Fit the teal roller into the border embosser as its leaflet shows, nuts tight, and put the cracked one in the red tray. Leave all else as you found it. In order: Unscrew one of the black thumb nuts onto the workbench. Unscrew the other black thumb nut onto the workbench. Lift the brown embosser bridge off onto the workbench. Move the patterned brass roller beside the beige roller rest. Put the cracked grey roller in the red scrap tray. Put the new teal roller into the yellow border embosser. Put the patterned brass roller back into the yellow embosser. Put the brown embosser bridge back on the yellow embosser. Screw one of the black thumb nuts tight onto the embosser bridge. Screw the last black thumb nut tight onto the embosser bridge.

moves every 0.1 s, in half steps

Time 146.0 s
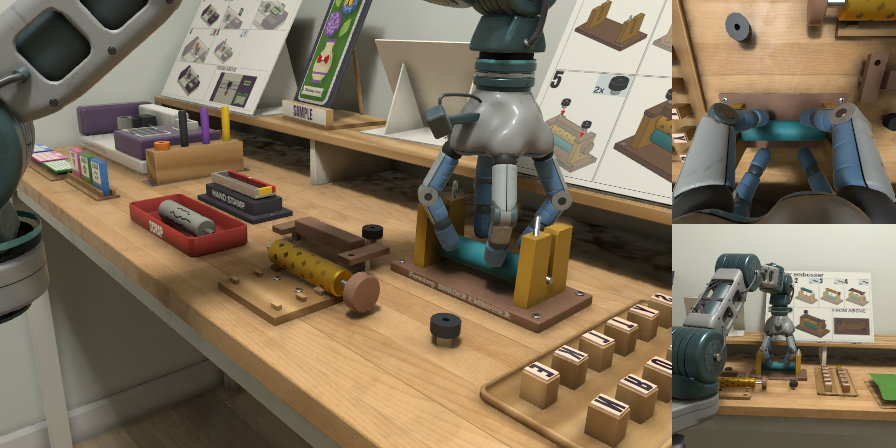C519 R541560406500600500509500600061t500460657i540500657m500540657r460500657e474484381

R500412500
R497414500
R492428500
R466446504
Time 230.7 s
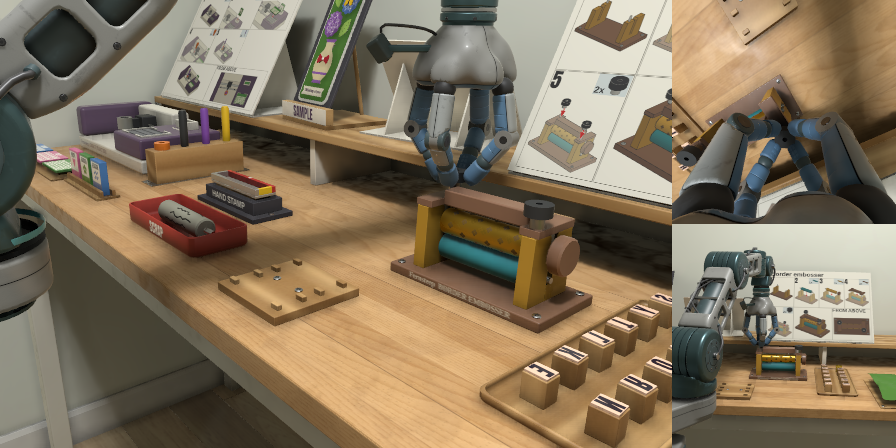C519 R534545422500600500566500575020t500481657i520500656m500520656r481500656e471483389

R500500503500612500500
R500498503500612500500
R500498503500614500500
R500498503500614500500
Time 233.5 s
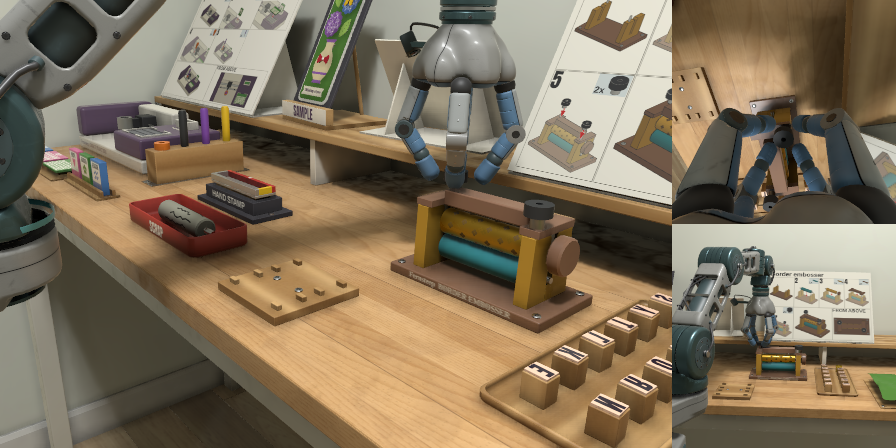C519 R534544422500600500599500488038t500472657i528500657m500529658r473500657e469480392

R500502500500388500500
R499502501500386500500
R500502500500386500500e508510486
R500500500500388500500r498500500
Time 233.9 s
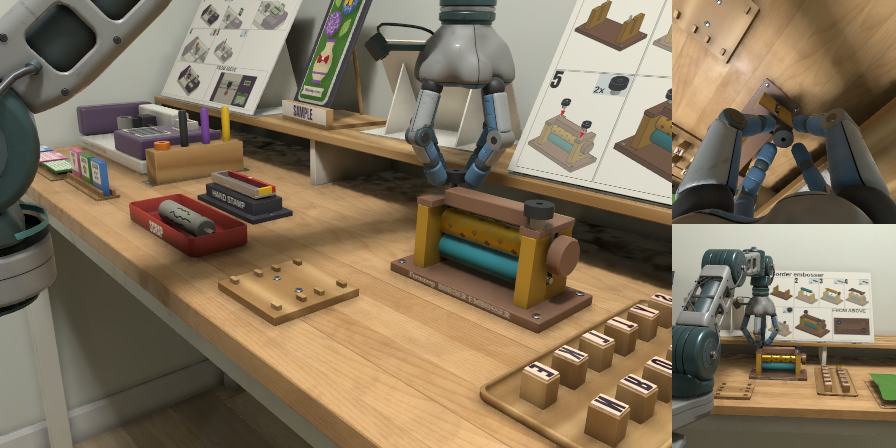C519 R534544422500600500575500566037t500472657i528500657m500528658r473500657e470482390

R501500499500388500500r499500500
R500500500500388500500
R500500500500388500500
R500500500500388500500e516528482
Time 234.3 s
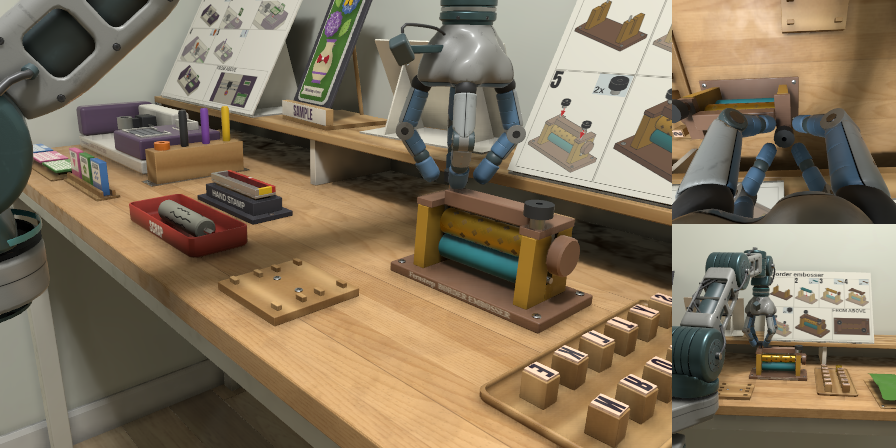C519 R534544423500600500502500600037t500472657i528500657m500528658r472500657e471484388

R500500500500386500500t500500501
R500502497500388500500
R500502500500388500500
R497502503500388500500
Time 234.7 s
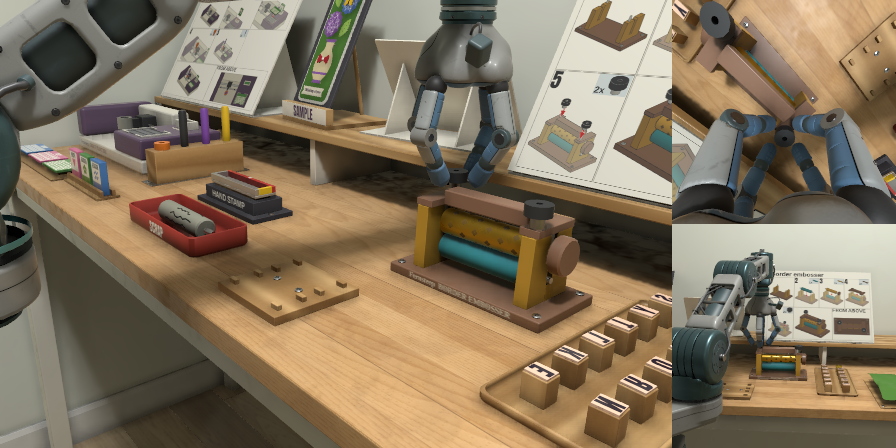C519 R534544422500600500434500575037t500472658i528500657m500528658r472500657e475489385

R500502500500388500500
R500500497501394501500t500506500i495500500m500495500r505500500
R500500500500414503500i496500500
R499500501500440500500t500506499i496500500m500495500r505500500
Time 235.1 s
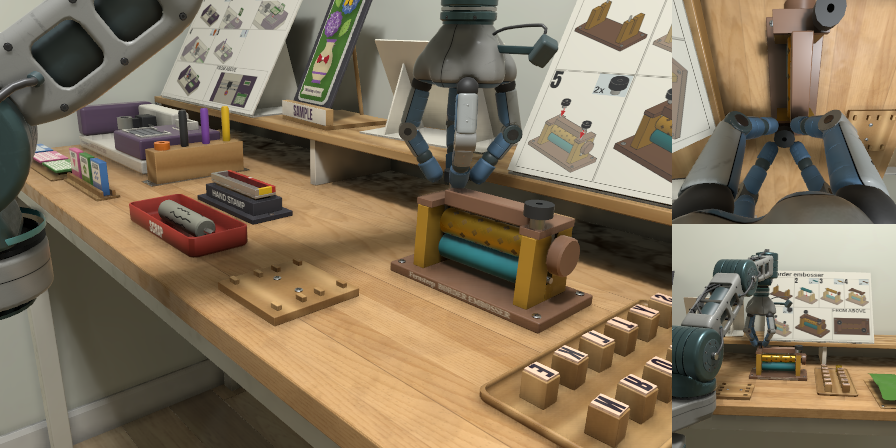C519 R534544423500600500400500504028t500477658i525500657m500524658r476500657e476488386

R500500500500470500500t500504499i496500500m500495500r505500500
R500500497500490500500t500503500i496500500m500496500r504500500
Rt500501500i501500500m500499499r501500500
R500500500t500505498i495500498m500493497r506500497
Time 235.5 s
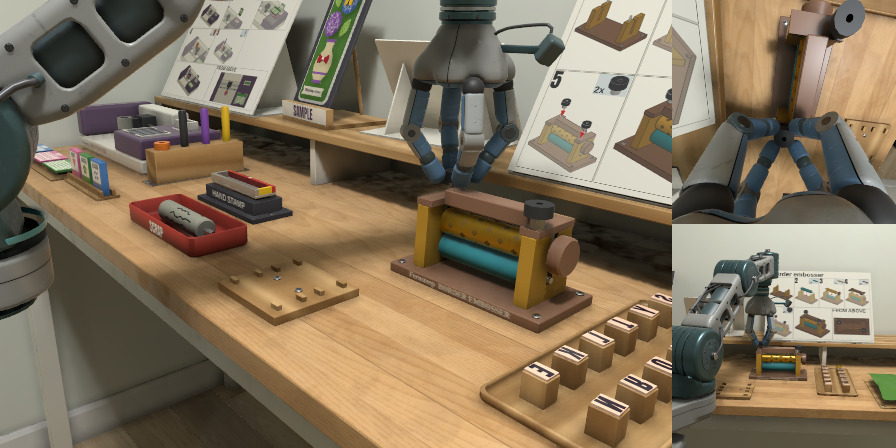C519 R534544422500600500400500495024t500479658i522500657m500522658r478500658e476488386

R500500500500512500500t500508496i489500495m500487494r512500494
R500500500500552500500t500509495i487500494m500486493r513500493
R500500500500592500500t500509495i488500494m500486493r513500493
R500498500500610500500t500510495i487500493m500485492r514500493
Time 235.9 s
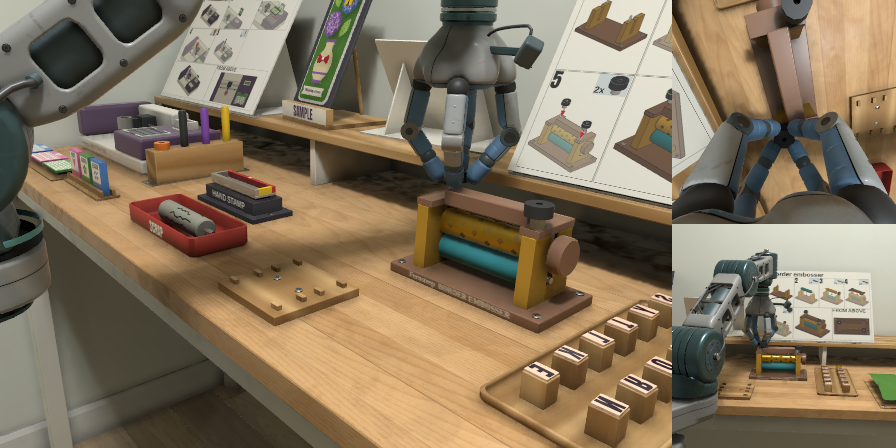C519 R534544422500600500408500540021t500480656i520500656m500520657r480500656e476488386

R500498500500612500500t500511495i485500492m500482491r516500492
R500498500500612500500t500512494i483500491m500480490r518500491
R499498501500612500500t500513493i482500490m500479489r519500490
R499498501499614499500
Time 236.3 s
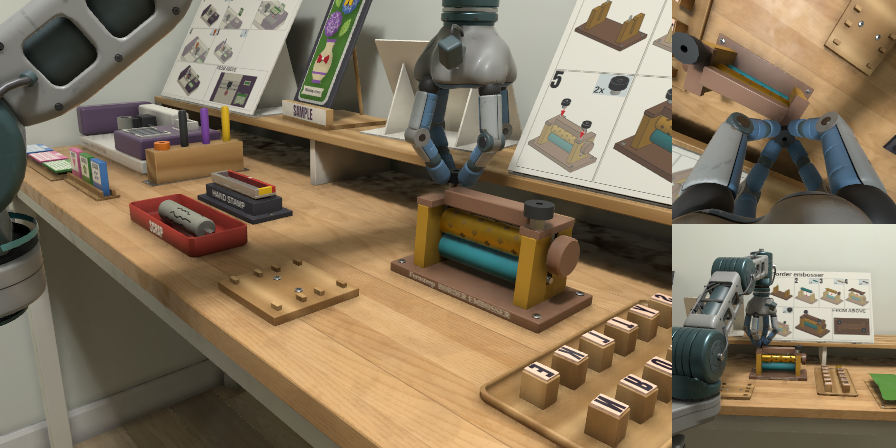C519 R534544422499600500469500595020t500481656i520500656m500520657r481500656e474487385

R497498500499614499500i481500490m500480489e486492512
R499498501500612500500e484478518
R499498501500612500500
R501498501500612500500
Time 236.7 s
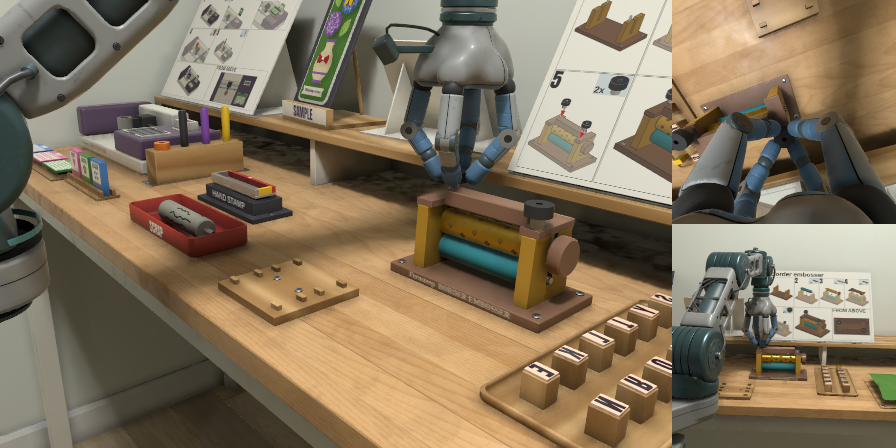C519 R534544422500600500550500587020t500481656i520500656m500520657r481500656e471483387

R501498501500612500500
R501498501500612500500
R500498500500612500500
R500498500500612500500
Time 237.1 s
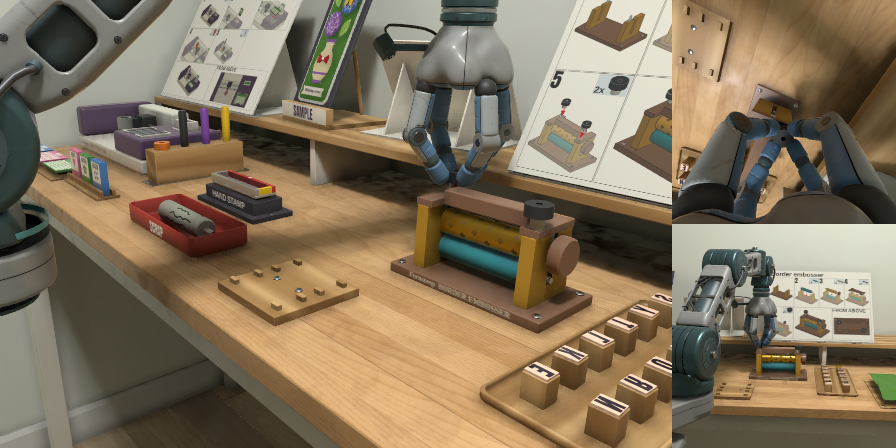C519 R534544422500600500598500522020t500480656i520500656m500519656r481500656e470482390

R497498500500612500500t500515493m500483491
R499498501500612500500
R499498501500614500500
R499498501500614500500i482499490m500481489r518499490
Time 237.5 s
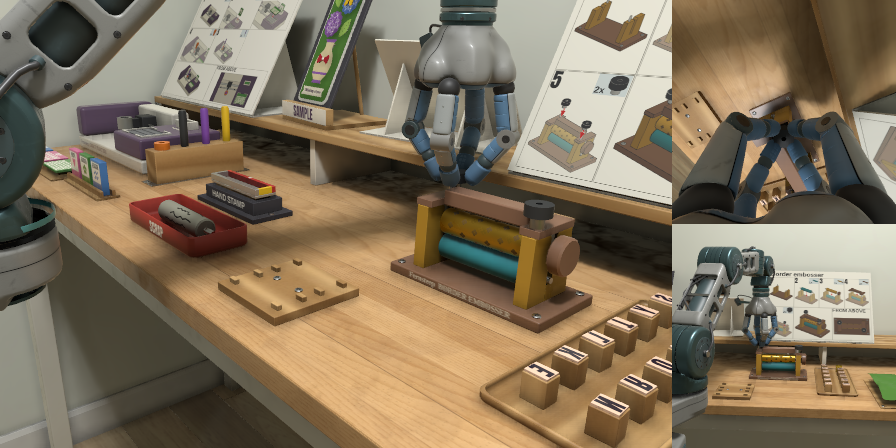C519 R534544422500600500582500442020t500480656i520500656m500519657r481500656e468480392

R499498501500614500500t500513494i484499492m500483491r516499492
R500498503501614499500t500514493i482499490m500481489r518499490
R501498501501614499500i482499490r518499490
R497498500500614500500i484499491r520498489
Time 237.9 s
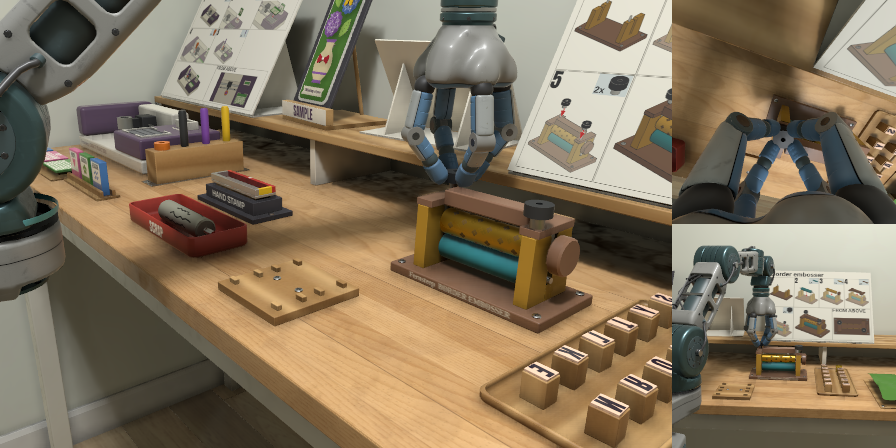C519 R534544422500600500513500401021t500480656i519500655m500520657r479500657e467479395

R497500500500616500500i484498492m500481490r521498489
R499500501500616500500i484498492r521498489
R499500501500612500500i483498491r521498488
R499500501500590500500i484498491r522498488
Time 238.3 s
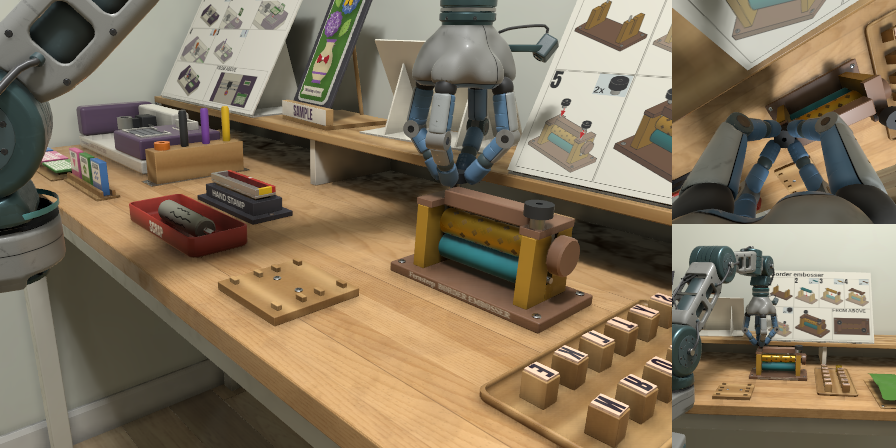C519 R534544423500600500438500422020t500481656i520500656m500520657r480500656e466480397

R500500500500564500500t500511495i485498492m500482491r517498491
R500500500500534500500t500512494i482498490m500479489r519498490
R500500500500514500500i482498490r519498490
Ri482498490r519498490
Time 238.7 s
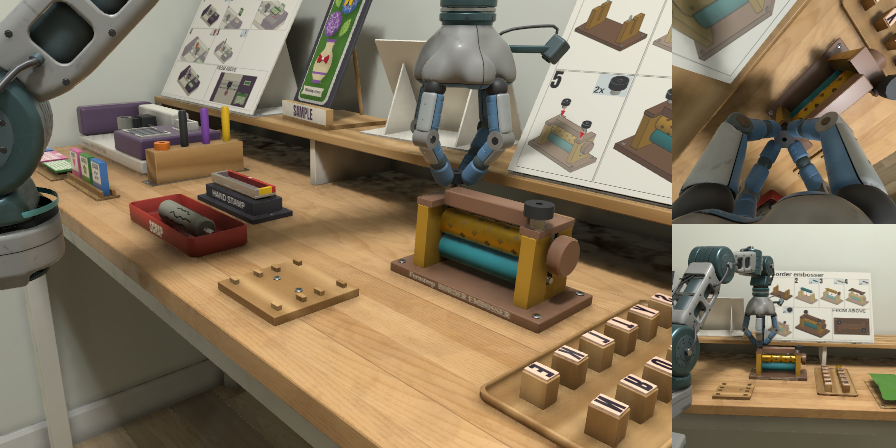C519 R534544422500600500423500436020t500481656i520500656m500520657r480500656e466480398

Ri482498490r519498490
Rt500509496i487499494m500485493r513499494
Rt500503499i496500498m500496498r504500498
Rt500499500i501500500m500501500r499500500
Rt500497500i503500500m500503500r497500500
Rt500494500i505500500m500506500r495500500
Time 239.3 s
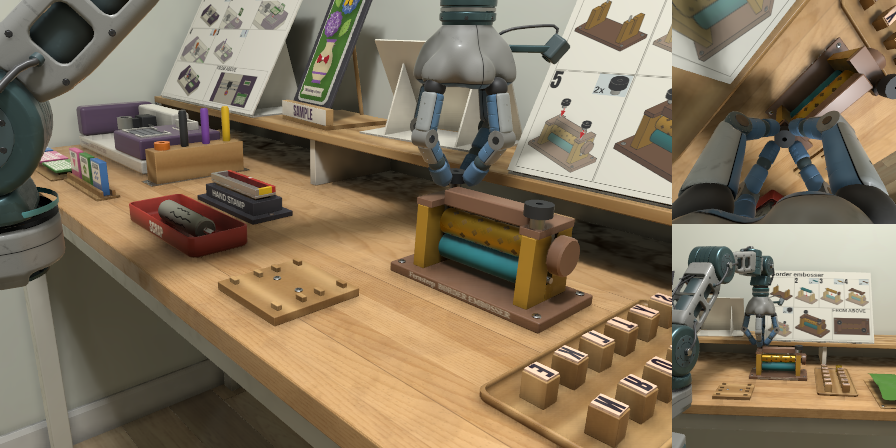C519 R534544422500600500423500437026t500478656i522500656m500523657r478500656e466480398

Rt500489501i511500501m500511500r489500501
Ri509500501m500509500r491500501
Rm500505500
hold
hold
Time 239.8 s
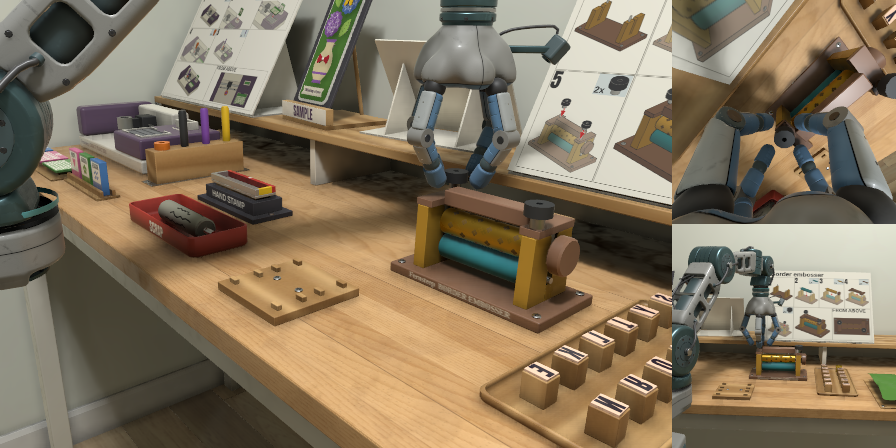C519 R534544422500600500422500437045t500468657i532500657m500532657r468500657e466480398

hold
hold
R500482500
R497464497t500494500i506500500m500506500r494500500
R490448488t500482500i518500500m500518500r482500500
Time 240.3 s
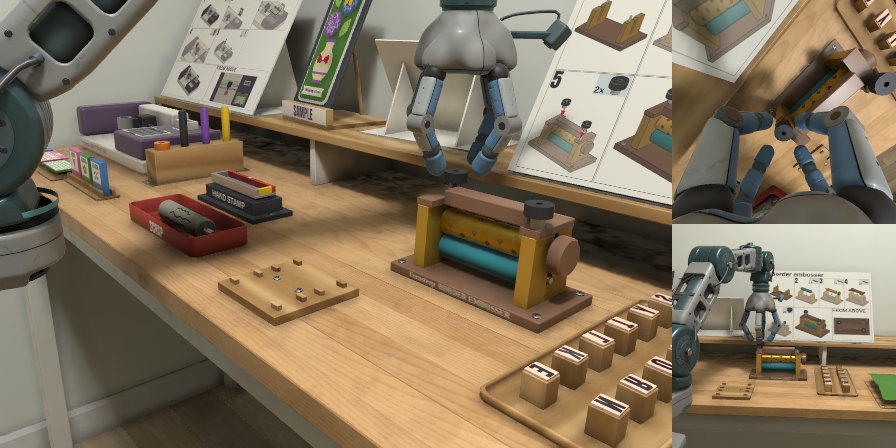C519 R534539422500600500422500437051t500465657i535500657m500535657r465500658e466480398

R481438477t500471500i529500500m500529500r471500500e487478469
R466440457t500465500i536500500m500536500r464500500
R454448438t500463500i539500500m500539500r461500500
R446456434t500469500i534500500m500534500r465500500
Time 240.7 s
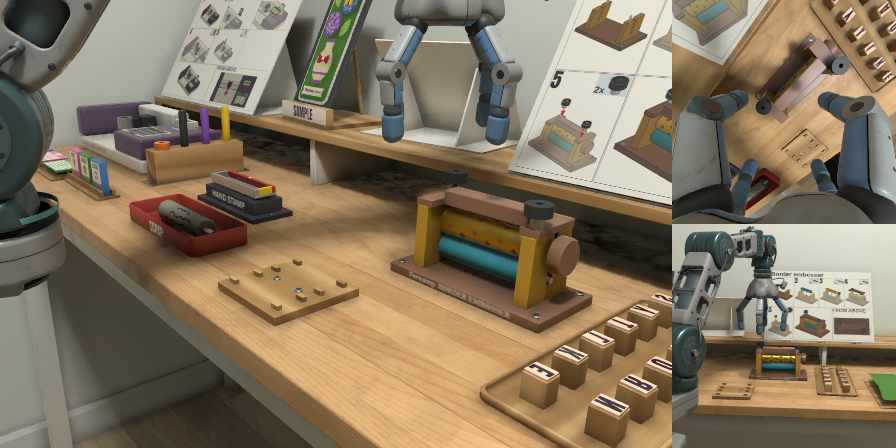C519 R526527412501600500422501437137t500421658i577500659m500577659r424500659e459472391

R445462433t500481499i523500499m500523499r477500499e445462468
R449470434t500491499e449472491
R454478444e456482509
R463486460e469488510
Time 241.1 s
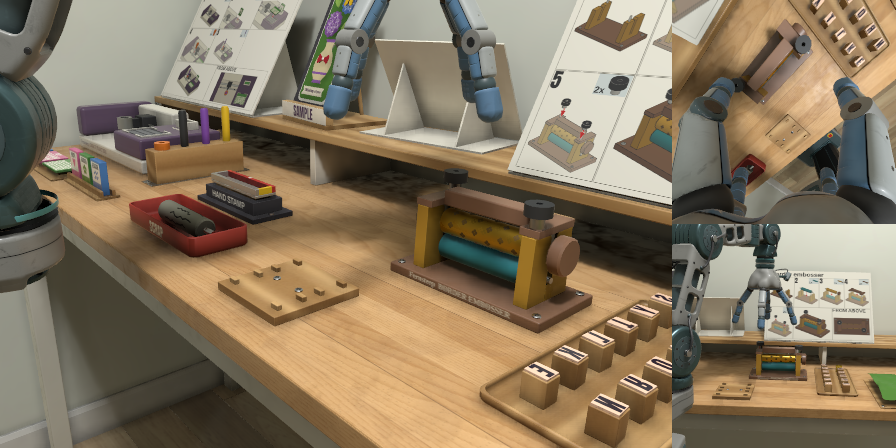C519 R517520400501600501422501437160t500407657i593500657m500593657r407500658e448466388

R470498467e475490501
R481506480
hold
hold
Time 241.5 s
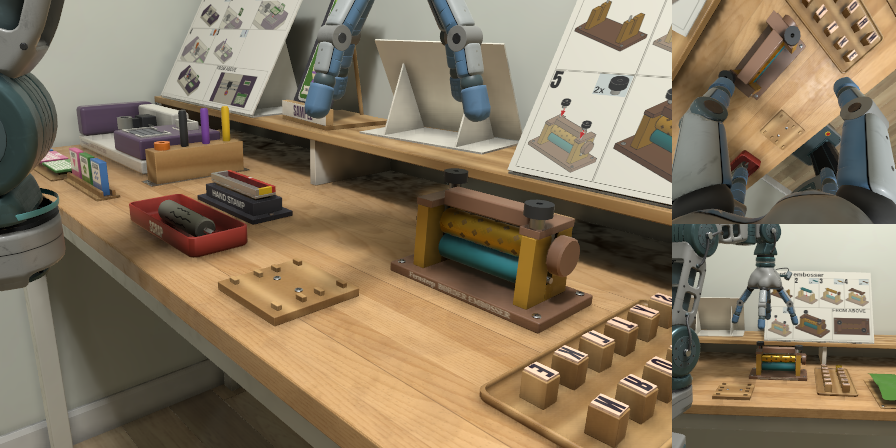C519 R514520397500600500422500437160t500407657i594500657m500594657r407500658e444464388

hold
hold
hold
hold
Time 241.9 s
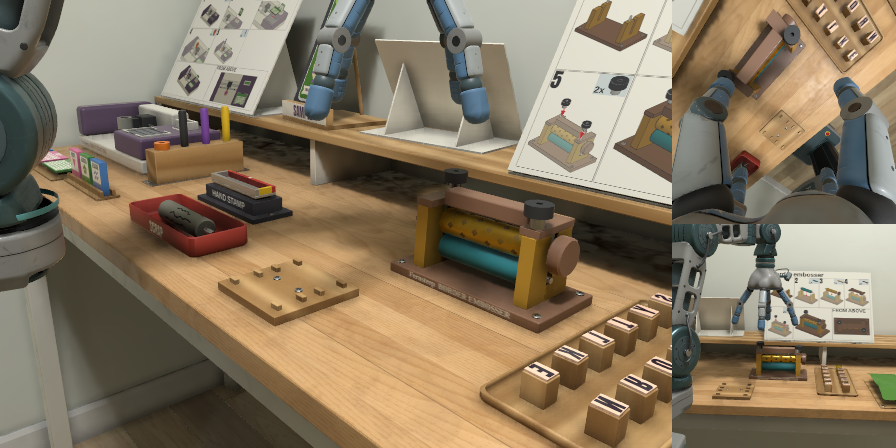C519 R513521397500600500422500437160t500407657i594500657m500594657r407500658e444464388

hold
hold
hold
hold
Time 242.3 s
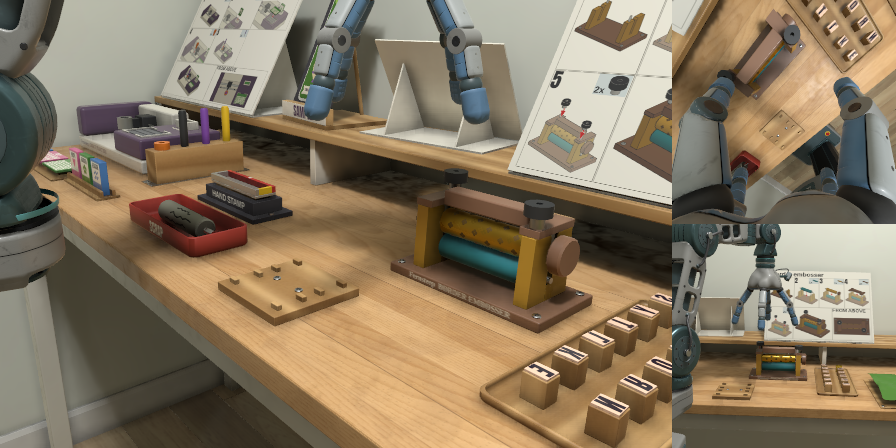C519 R513521397500600500422500437160t500407657i594500657m500594657r407500658e444464388

done
